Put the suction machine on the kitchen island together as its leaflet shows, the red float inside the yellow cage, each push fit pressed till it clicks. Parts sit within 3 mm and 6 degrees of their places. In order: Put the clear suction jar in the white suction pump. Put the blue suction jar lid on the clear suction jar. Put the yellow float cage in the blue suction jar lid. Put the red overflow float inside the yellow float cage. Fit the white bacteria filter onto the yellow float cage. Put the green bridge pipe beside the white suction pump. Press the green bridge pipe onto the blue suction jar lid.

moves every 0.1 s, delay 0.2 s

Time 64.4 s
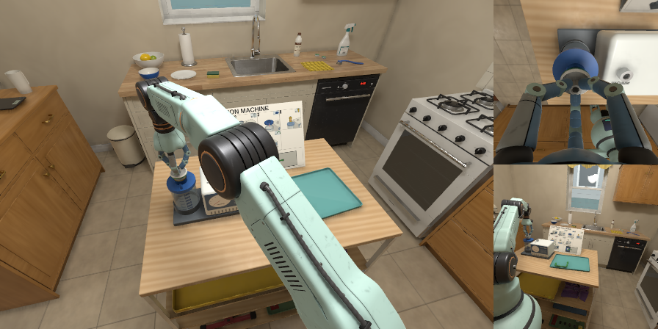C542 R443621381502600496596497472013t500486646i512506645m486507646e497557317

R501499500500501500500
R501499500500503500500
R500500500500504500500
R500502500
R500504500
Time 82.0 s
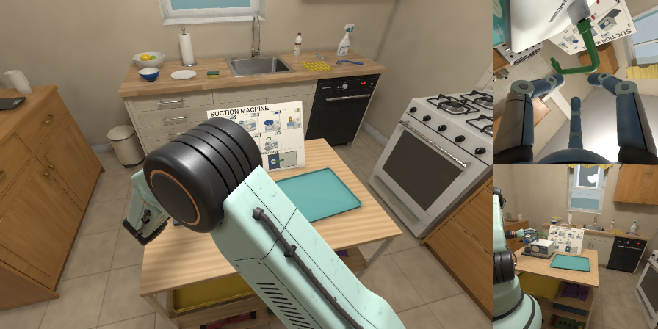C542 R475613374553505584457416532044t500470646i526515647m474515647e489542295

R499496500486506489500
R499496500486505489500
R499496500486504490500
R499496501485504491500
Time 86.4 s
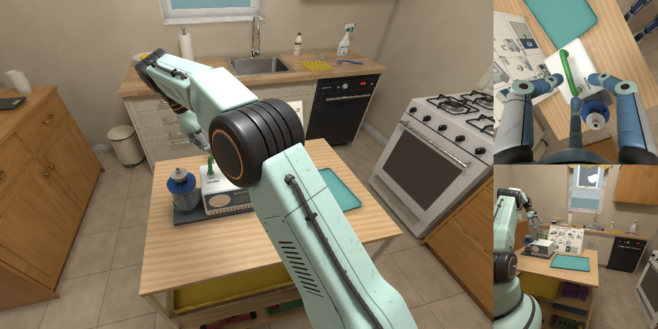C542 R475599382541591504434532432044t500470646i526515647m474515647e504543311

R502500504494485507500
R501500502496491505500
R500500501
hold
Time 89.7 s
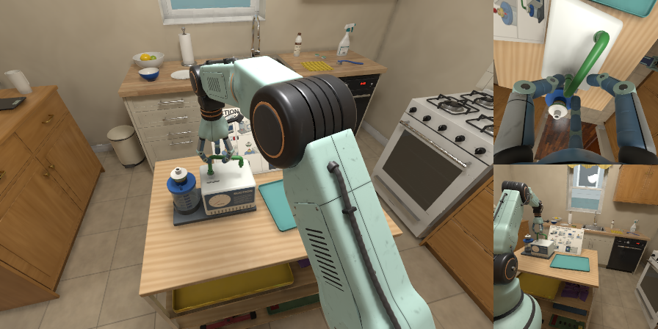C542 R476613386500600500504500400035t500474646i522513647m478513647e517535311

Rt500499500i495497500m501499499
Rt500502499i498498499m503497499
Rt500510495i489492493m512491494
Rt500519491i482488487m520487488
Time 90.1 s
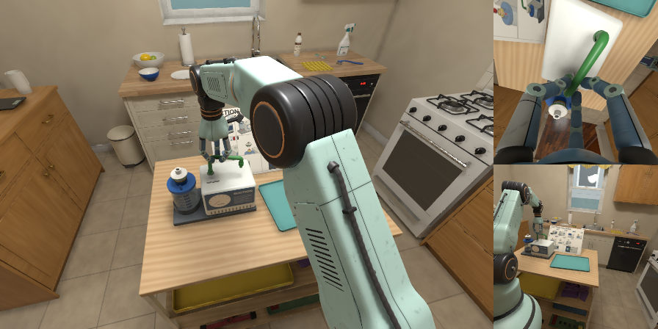C542 R476612386500600500504500400018t500483648i514509648m486510647e517535311

Rt500524487i477485482m524485482
Rt500522488i480486484m521485483
Ri483487486m519486485
Rm518486486
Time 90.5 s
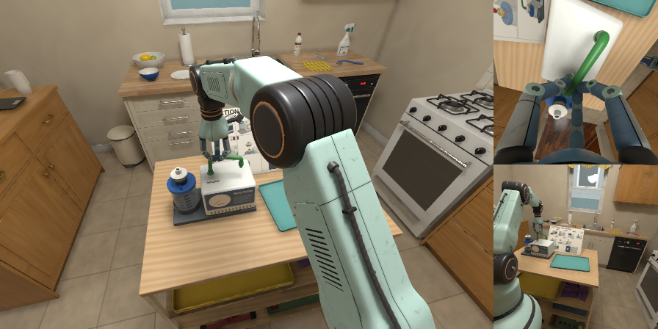C542 R476613386500600500504500400007t500483647i506507643m494507644e517535311

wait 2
R500492500
R500486500
R498485499
R495489500
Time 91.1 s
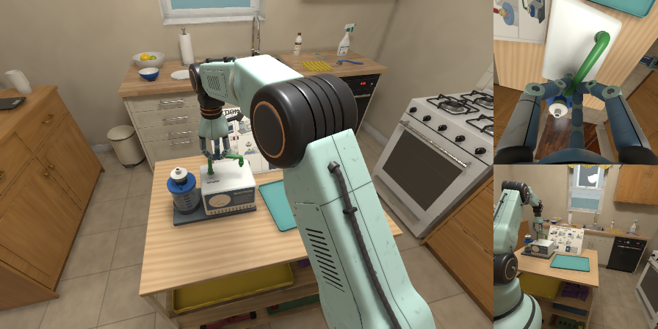C542 R476610386500600500504500400007t500484647i505507643m494507644e517535311

R490494500
R485497500
R480498500
R477498500
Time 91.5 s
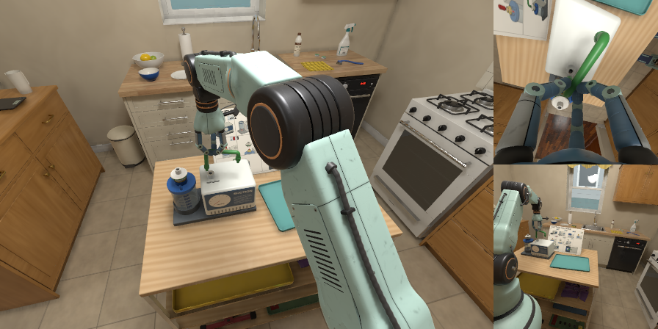C542 R473606386500600500504500400007t500484647i505507643m494507644e516535311

R478499500
R482499500500502500500
R491500500500514500500
R497500499500528500500
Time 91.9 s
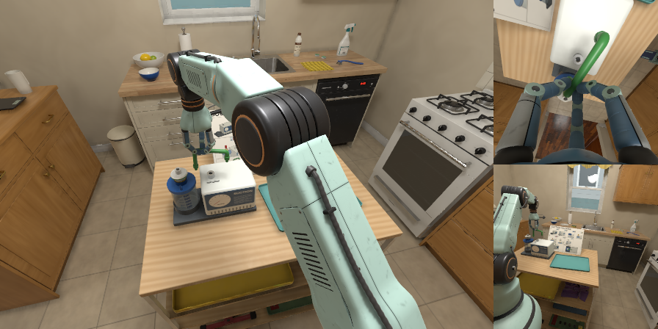C542 R464606386500600500504500400007t500484647i505507643m494507644e511540313

R500500499500536501500
R500500500500540501500
R500500501500542500500
R500500500500545499500
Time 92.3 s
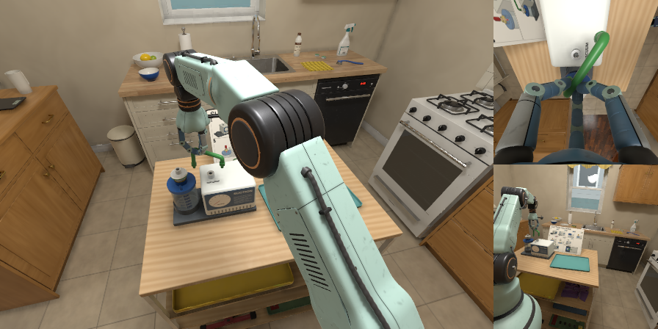C542 R462606385500600500461500408007t500484647i505507643m494507644e510541313

R500500500500546500500
R500500500500547500500
R500500500500549500500
R500500500500549500500
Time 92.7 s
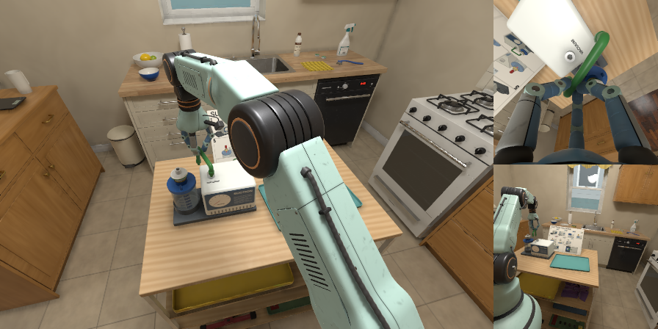C542 R462606386500600500412500453007t500484647i505507643m494507644e510541313

R500500500500549500500
R500500500500548500500
R500500500500547500500
R500500500500546500500
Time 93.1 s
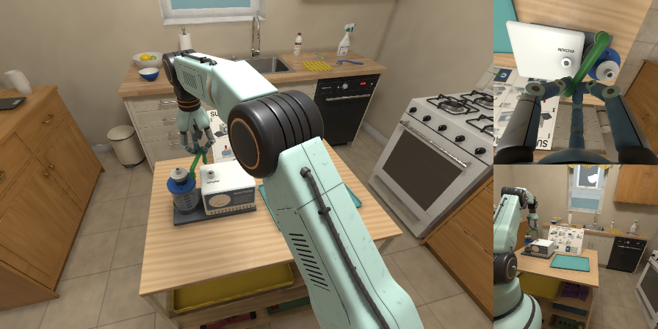C542 R462606386501600500403500525007t500484647i505507643m494507644e509541313

R500500500500544500500
R500500500500542501500
R500500500500538501500
R500499500500533500500
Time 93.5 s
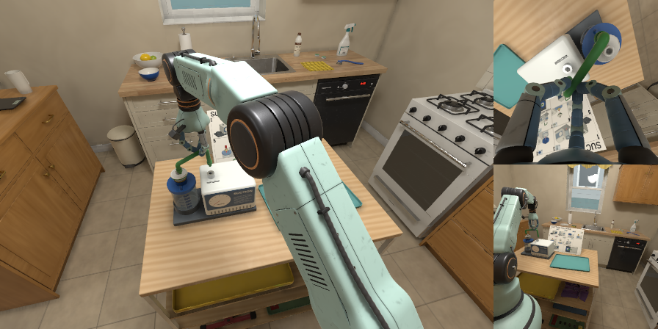C542 R462606386501600500440500580007t500484647i505507643m494507644e509542313

R500500500500519500500
R500500500500506500500
hold
hold
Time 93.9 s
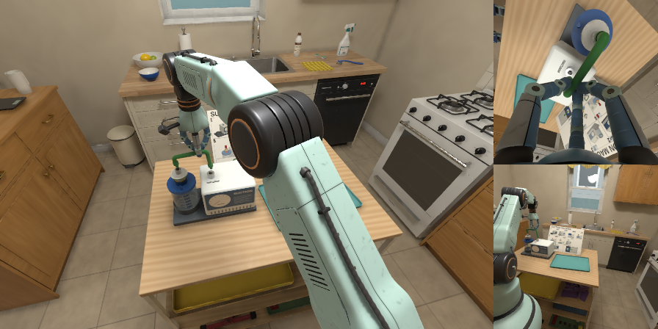C542 R462606386500600500475500597007t500484647i505507643m494507644e509542313

hold
R501504501498500503500
R501508502496500505500
R502510503496500505500
R501509502497500504500
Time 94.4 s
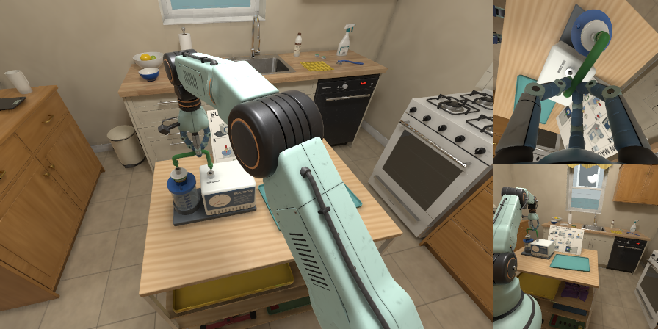C542 R462606386499600499476501597007t500484647i505507643m494507644e510542314

R500509500
R500509500
R501506500
hold
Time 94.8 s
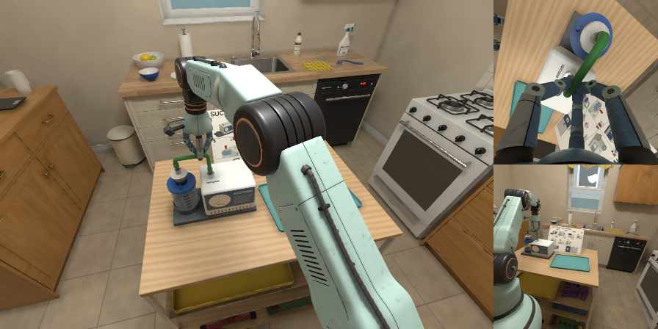C542 R462610386493600494475504597007t500484647i505507643m494507644e511543316

R500500500
hold
hold
R500505500t500530481i475482477m526481475
R500510501501500501500t500532479i472480473m529480472
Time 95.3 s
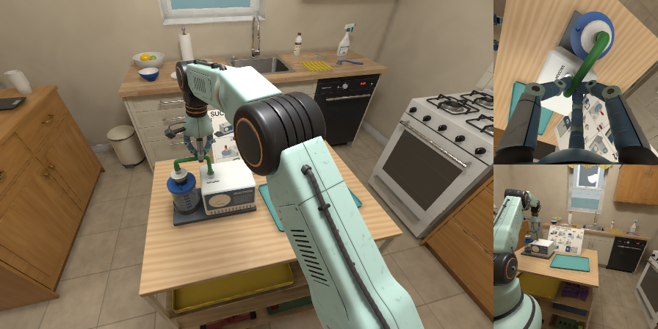C542 R462612386493600494475504597007t500483647i505507643m494507644e511543316

R500512501m529480471
R501514500t500532479i472480473
R501514501
Rm528479472
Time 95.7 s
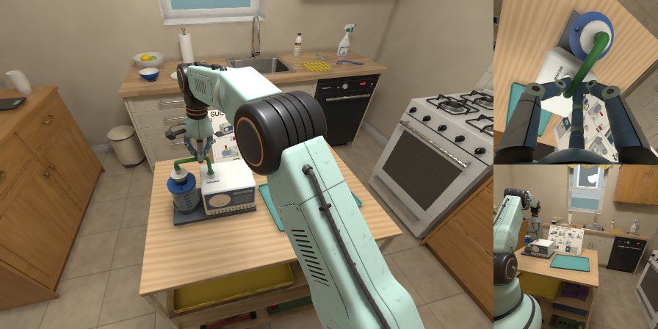C542 R462613387492600496475502597006t500484646i505507643m495507643e511543316

R500509501
R500504501
R500500501
R500496501
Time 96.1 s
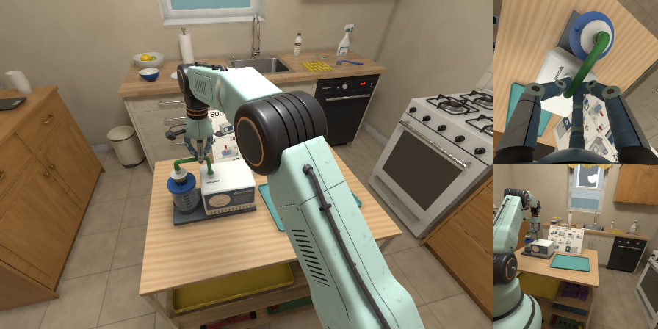C542 R462613387492600495475503597006t500484646i505507642m495507643e511543316

R500496501
hold
hold
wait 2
R500498501t500528482i476482477m525482476
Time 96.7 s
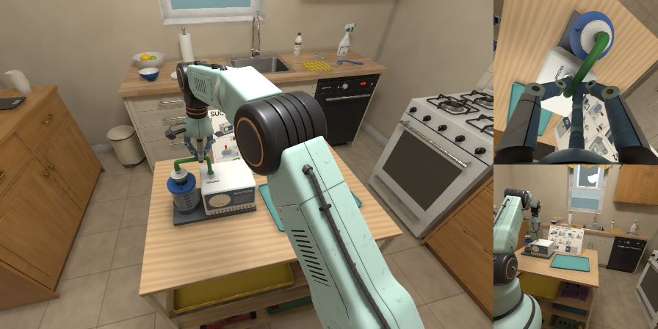C542 R462613386492600495475503597006t500484646i505507643m495507643e511543315

R500499501t500513492i492492492m509491491
Rt500493499i513504502m488503501
R500498500t500486500i521508503m480508503
R500490500t500486500i520508504m480508503
R500481500t500490501i514507503m485507503
R501477499t500497500i506503501m494503501
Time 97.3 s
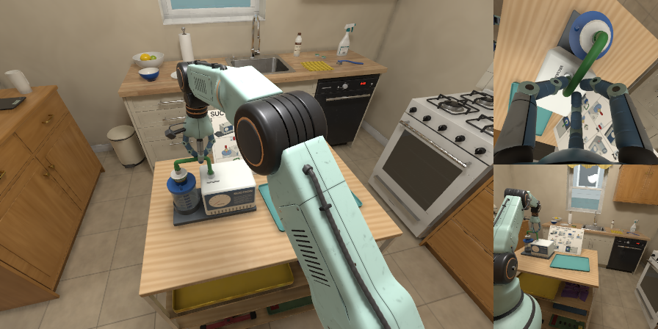C542 R462612386492600495475503597027t500475646i517511645m483511645e512542315

R501477498
R502479496t500501500
R504483494
R507485490
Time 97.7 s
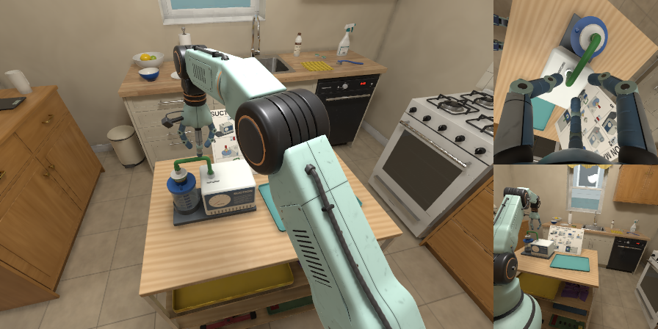C542 R462602386492600495475503597045t500469646i526515647m474515646e512541315

R509486486
R513486479
R516485475
R515486477
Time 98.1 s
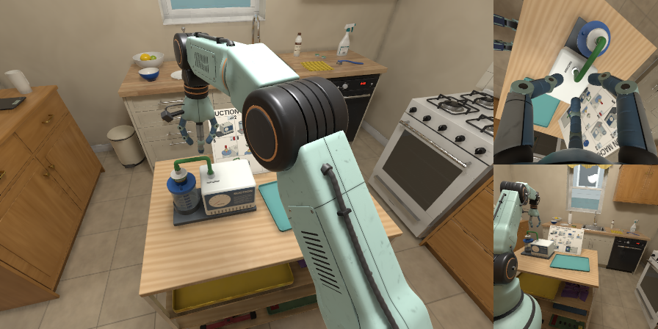C542 R466595381492600495475502597044t500470646i526515647m474515646e515536310

R511490483
R505495491
hold
hold
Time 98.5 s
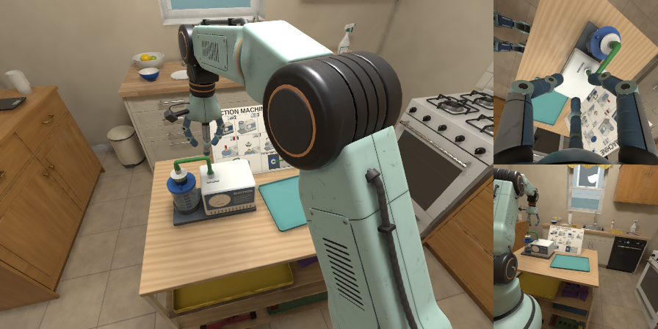C542 R471591373492600496475502597044t500470646i526515647m474515646e520526301

R500500500
hold
hold
hold
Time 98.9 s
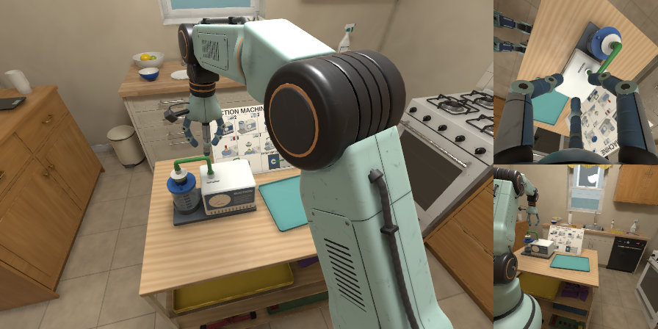C542 R472590372492600495475503597044t500470646i526515647m474515646e521526300

hold
hold
hold
hold
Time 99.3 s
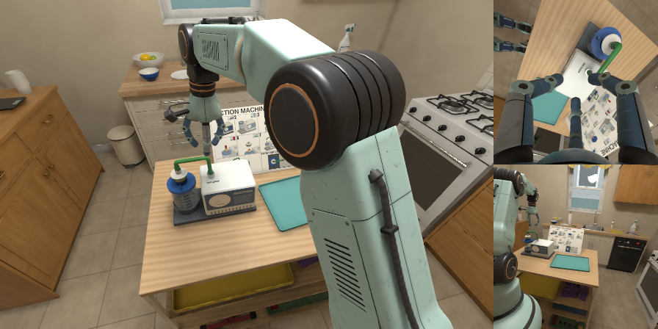C542 R472590372492600495475503597044t500470646i526515647m474515646e521526300

hold
hold
hold
hold
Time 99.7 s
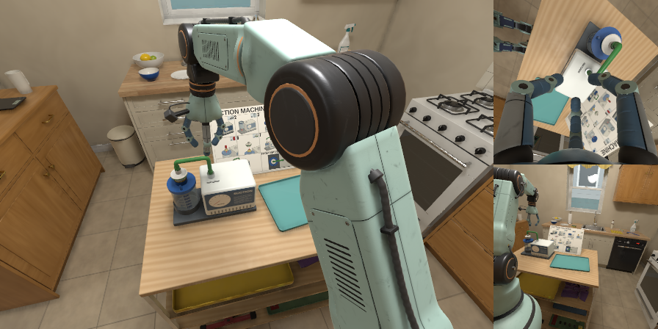C542 R472590372492600495475503597044t500470646i526515647m474515646e521526300

done
